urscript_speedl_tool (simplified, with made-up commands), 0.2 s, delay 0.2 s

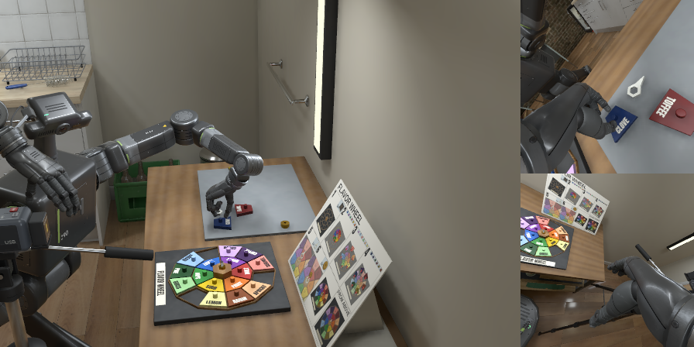R -461 604 1131, -1 100 1, 96 1 -27, 96, tips 15 -12 123, 21 106 124, 4 106 125, -13 107 122, -28 104 102. L -141 944 1683, 0 100 0, 96 0 -28, 11, tips 15 -29 125, 16 -65 126, 6 -44 74, -10 -40 66, -21 -39 60. Base. Camera 997, -1 43 90, 100 1 0

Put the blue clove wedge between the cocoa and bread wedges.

right: speedl(in_tool([0.000, 0.000, 0.000, 0.00, 0.00, 0.00]), a=5)
right: rq_move(0)
right: set_thumb([0.000, 0.000, 0.000])
right: set_index([0.000, 0.000, 0.000])
right: set_middle([0.000, 0.000, 0.000])
right: set_ring([0.000, 0.000, 0.000])
right: set_little([0.000, 0.000, 0.000])
left: speedl(in_tool([0.001, 0.002, 0.017, 0.00, 0.00, 0.00]), a=5)
left: rq_move(254)
left: set_thumb([0.004, -0.015, 0.000])
left: set_index([0.005, 0.019, 0.001])
left: set_middle([0.000, 0.000, 0.000])
left: set_ring([0.000, 0.000, 0.000])
left: set_little([0.000, 0.000, 0.000])
set_base([0.000, 0.000, 0.00])
